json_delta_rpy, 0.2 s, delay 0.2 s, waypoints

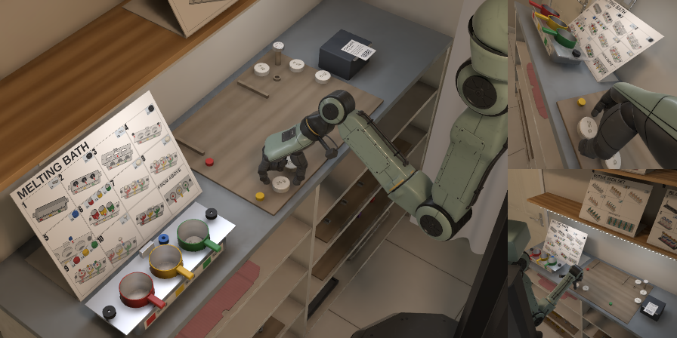R 464 -205 36, 0 1 -100, 100 0 0, 36, tips 19 18 149, 20 93 150, 8 53 90, -14 48 80. Base. Camera 479 1081 1422, 3 -69 -72, -100 -4 0

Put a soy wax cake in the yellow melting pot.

{"arm": {"position": {"x": 0.4, "y": -0.1, "z": -5.6}, "rotation": {"roll": -0.3, "pitch": -0.2, "yaw": 0.9}, "grip": 0.20, "thumb": {"thumb_x": 0.0, "thumb_y": 10.4, "thumb_z": 0.0}, "index": {"index_x": 0.0, "index_y": -10.6, "index_z": 0.0}, "middle": {"middle_x": 0.0, "middle_y": -0.7, "middle_z": -0.5}, "ring": {"ring_x": 0.2, "ring_y": 0.0, "ring_z": 0.3}}, "base": {"forward": 0.3, "left": 0.0, "turn_left": 0.0}}
